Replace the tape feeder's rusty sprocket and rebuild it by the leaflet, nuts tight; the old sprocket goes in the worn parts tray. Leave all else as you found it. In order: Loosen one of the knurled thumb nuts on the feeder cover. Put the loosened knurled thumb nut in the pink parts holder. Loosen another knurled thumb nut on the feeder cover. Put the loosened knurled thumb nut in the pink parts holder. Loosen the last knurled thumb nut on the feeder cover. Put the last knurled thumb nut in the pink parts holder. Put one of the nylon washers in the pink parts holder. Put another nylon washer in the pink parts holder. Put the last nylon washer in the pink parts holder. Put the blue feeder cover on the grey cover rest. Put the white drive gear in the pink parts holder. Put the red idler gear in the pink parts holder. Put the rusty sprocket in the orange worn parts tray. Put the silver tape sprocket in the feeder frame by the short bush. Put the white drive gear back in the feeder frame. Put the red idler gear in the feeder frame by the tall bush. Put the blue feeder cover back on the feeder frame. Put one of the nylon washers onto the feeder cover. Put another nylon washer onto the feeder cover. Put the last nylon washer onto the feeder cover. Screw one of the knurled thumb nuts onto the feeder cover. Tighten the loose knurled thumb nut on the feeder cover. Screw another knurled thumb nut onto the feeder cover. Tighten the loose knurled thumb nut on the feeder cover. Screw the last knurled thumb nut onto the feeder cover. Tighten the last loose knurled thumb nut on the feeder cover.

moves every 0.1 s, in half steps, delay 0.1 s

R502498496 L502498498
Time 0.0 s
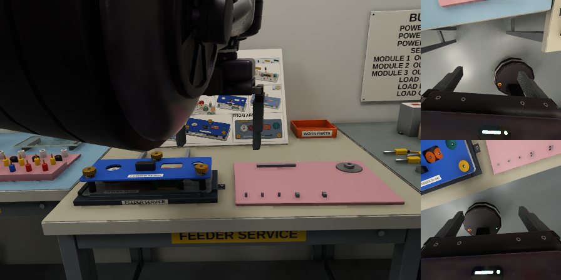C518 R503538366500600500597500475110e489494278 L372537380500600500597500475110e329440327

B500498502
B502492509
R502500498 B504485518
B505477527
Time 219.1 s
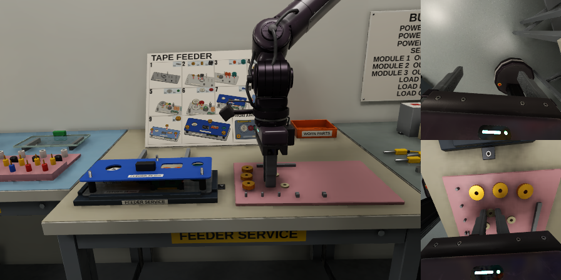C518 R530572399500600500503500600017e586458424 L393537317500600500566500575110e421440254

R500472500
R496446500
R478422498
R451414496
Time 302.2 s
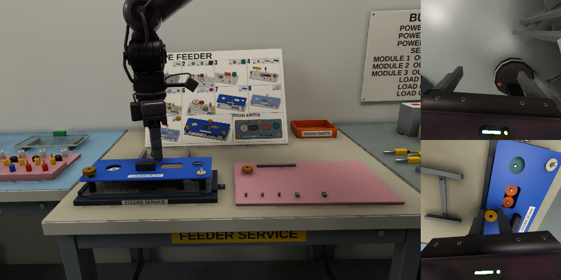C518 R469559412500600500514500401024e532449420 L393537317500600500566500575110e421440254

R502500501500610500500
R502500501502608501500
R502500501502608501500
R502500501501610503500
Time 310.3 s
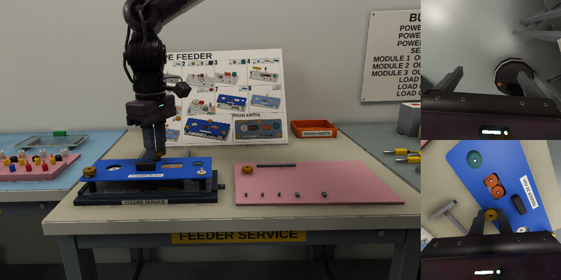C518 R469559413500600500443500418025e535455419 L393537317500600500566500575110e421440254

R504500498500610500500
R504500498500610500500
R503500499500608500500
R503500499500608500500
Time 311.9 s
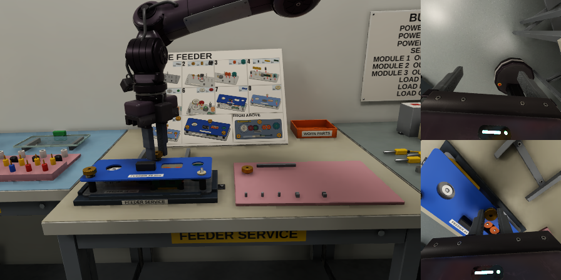C518 R469560412500600500570500571025e542475410 L393537317500600500566500575110e421440254

R503500502500562500500
R503500502500522500500
hold
hold
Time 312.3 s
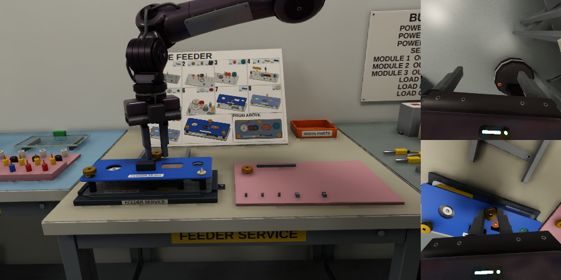C518 R469560412500600500592500539025e543478408 L393537317500600500566500575110e421440254

R503500502500500500510
R503500502500500500507
hold
hold
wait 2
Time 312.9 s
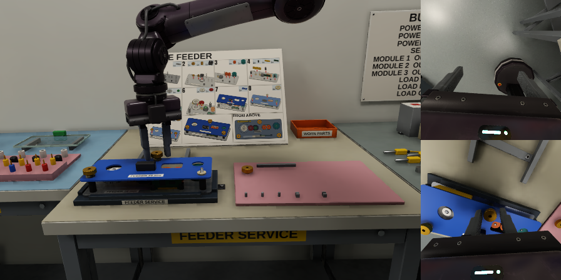C518 R470560413500600500592500539035e543478408 L393537317500600500566500575110e421440254

R502498497502490501500
R502498497502452501500
R503498499500412500500
R503498502500394500500
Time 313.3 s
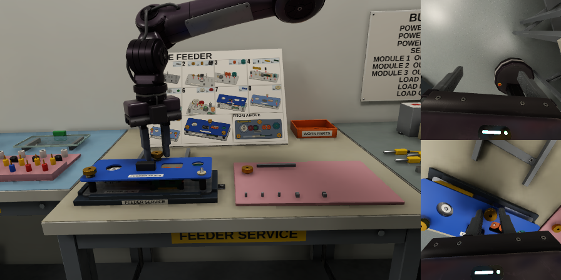C518 R469560412500600501585500553032e543477408 L393537317500600500566500575110e421440254

R503498502500392500500
R503498499500392500500e485472517
R503498499500390500500
R502498501500390500500
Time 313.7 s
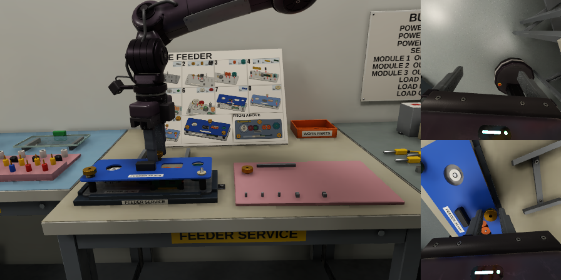C518 R469560412500600500520500598032e542472412 L393537317500600500566500575110e421440254

R503498499500390500500
R504496500500390500500
R504498500500390500500
R503498499500392500500
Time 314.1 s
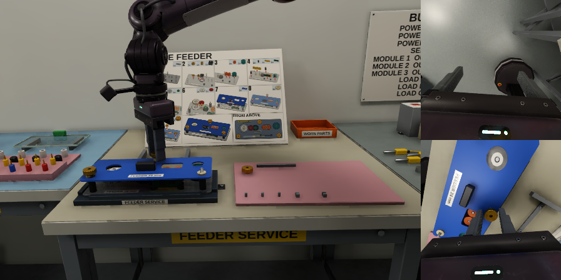C518 R469560412500600500440500580032e540467415 L393537317500600500566500575110e421440254

R503498499500392500500
R503498499500390500500
R503498499500390500500
R503498499500392500500
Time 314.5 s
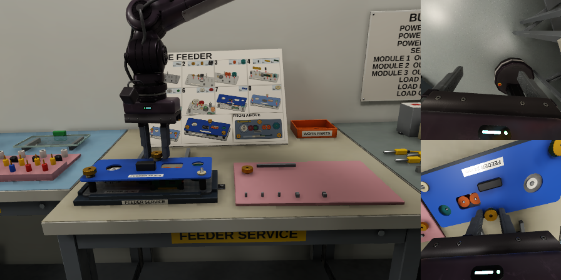C518 R469560413500600500400500510032e538463417 L393537317500600500566500575110e421440254

R503498499500390500500
R503498499500390500500
R503498499500390500500e481470505
R503498499500390500500
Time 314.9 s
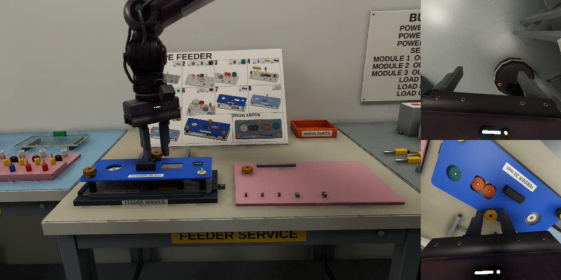C518 R469560412500600500426500433032e536458419 L393537317500600500566500575110e421440254

R504498500500390500500
R504498500500392500500
R503498499500392500500
R503498499500390500500
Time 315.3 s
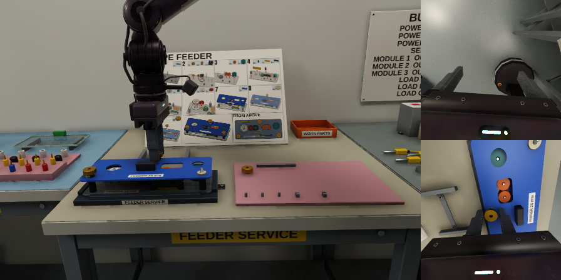C518 R469560412500600501500501400032e533451420 L393537317500600500566500575110e421440254

R504498500500398500500
R503498502500438500500
R503498499498478499500
hold
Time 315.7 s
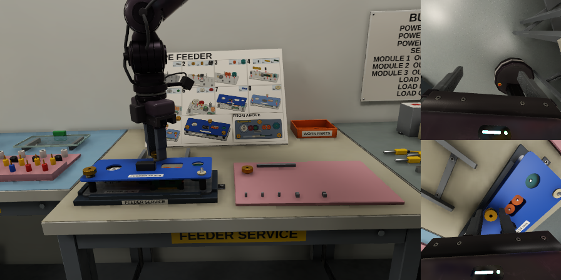C518 R469560413500600501563501422032e530446420 L393537317500600500566500575110e421440254

hold
R503500502501502503468
hold
R503498499500500500500
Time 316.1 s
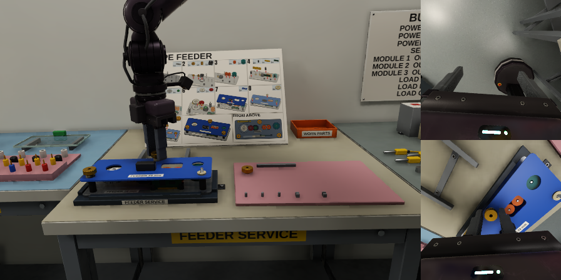C518 R469560413500600500564500423032e530446420 L393537317500600500566500575110e421440254

hold
R503498499
hold
R503498499500508500500
